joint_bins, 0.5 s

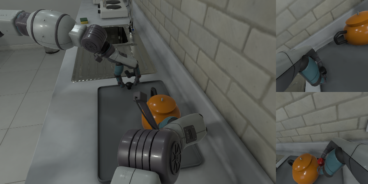R joints 124 32 -78 89 68 -48 83, 919 65 117, 6 70 -71, 100 -8 0, 19, tips 21 31 153, 23 86 154, 8 54 93. L joints -23 120 54 93 84 -47 34, 864 424 36, 4 -1 -100, -100 3 -4, 23, tips 21 -28 153, 22 -88 155, 9 -55 93. Torso joints 285. Camera 729 -252 520, 20 76 -62, 96 -26 -1

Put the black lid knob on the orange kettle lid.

128 128 128 128 128 128 128 40 128 128 128 128 128 128 128 128 128 128 128 128 128 128 128 128 22 128 119 128 129 136 128 128 128 128 128
